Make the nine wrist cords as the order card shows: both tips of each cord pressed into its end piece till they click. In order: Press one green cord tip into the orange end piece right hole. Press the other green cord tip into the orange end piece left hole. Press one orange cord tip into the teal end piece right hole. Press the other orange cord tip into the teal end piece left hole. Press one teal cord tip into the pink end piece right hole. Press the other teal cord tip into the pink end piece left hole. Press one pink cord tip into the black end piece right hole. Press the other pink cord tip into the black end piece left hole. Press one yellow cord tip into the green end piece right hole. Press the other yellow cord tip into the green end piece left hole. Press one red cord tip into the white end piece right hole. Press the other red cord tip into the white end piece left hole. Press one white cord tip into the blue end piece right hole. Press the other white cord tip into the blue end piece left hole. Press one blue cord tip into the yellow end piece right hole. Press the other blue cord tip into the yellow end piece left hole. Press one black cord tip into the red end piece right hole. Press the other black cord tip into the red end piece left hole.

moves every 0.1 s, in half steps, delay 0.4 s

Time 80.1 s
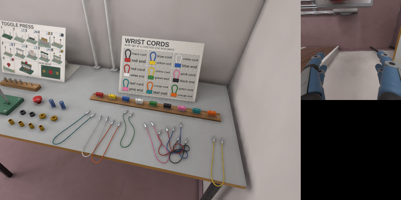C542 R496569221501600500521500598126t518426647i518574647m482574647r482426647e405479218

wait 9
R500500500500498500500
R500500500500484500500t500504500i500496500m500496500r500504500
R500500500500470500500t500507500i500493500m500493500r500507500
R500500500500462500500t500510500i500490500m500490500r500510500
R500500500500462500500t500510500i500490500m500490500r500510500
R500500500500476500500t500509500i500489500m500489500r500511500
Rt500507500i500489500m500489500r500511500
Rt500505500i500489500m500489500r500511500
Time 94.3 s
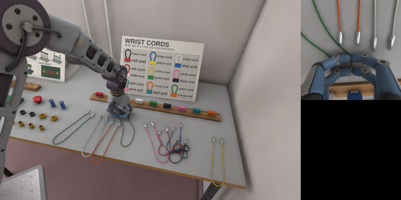C542 R473655394502600505404500527000t518493630i518507630m482510631r482490631e440527330

Rt500504497i500493496m500493497r500507497
R500504500
R500498500
R500494500
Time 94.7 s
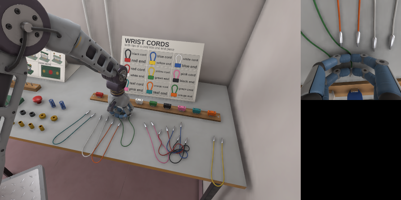C542 R473654394502600505404500527000t518493631i518506631m482510630r482490630e440526330

R500488500
R500488500
hold
hold
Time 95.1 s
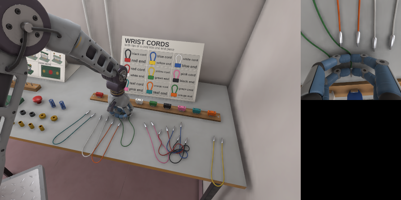C542 R473654394502600505404500527000t518493630i518506630m482509630r482491630e440526330

hold
R500490500t500509494i500486491m500487492r500514492
R500482500t500510494i500485490m500485491r500515491
R500474500t500511493i500484489m500484490r500516490
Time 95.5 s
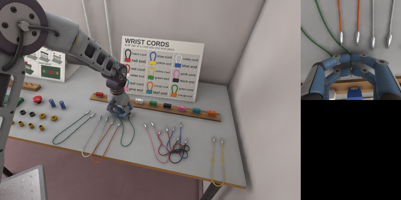C542 R473653394502600506404500528000t518493631i518506631m482509630r482491630e440526329

R500472500t500511492r500516489
R500468500t500512492i500482488m500483489r500517489
R500468500t500512491i500482487m500482488r500518488
R500466500t500513491i500481486m500481487r500519487
R500466500t500513490i500480485
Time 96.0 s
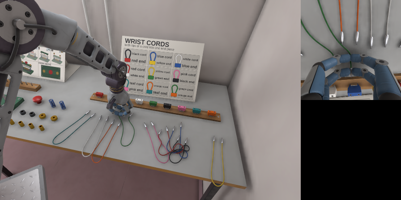C542 R473650394502600506404500528000t518493631i518506631m482509630r482491631e439524328

R500466500t500514490m500480486r500520486
R500466500t500514489i500479484m500479485r500521485
R500466500t500515489
R500468500i500478483m500478484r500522484
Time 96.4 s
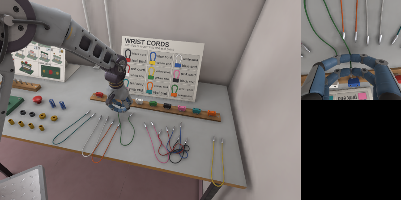C542 R473643394502600506404500528000t518493631i518506631m482509630r482491631e437522325

R500470500t500516488i500477482m500477483r500523483
R500472500i500476481
R500476500t500517487i500475480m500476482r500524482
R500480500t500517486m500475481r500525481
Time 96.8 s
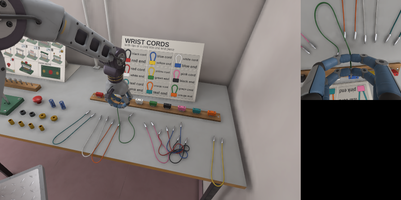C542 R473636394502600506404500528000t519494631i518506631m482509630r482491630e436520322

R500484500i500474479
R500488500t500518485i500474478m500474480r500526480
R500494500i500473477m500473479r500527479
Rt500519484i500473476m500473478r500528478
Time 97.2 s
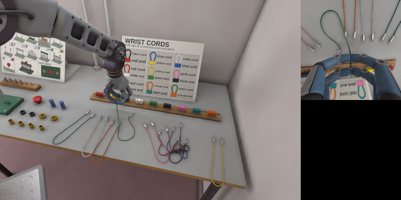C542 R473630394502600506404500528000t519494631i518506631m482509630r482491630e434518319

Ri500472475m500472477r500528477
Rt500520483r500529476
Ri500471474m500471476r500529475
Rt500521482i500470473m500471475r500530475
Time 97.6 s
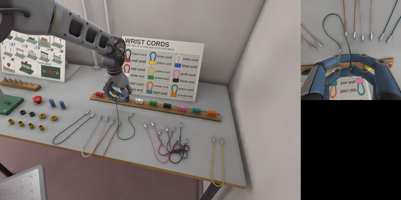C542 R473628394502600506404500528000t519494631i518505631m482509630r482491631e434517318

Rt500518496i500486497r500530474
Rt500500508i500508506
Rt500495508i500509507
Rt500492505i500510506
hold
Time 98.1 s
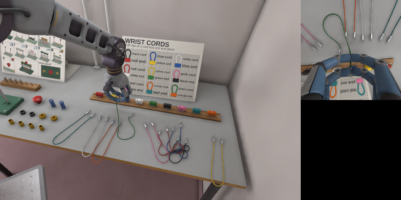C542 R473628394502600506404500528000t519494631i518505631m482509630r482491631e434517318

Ri500506504
Ri500506504
Ri500505504
hold
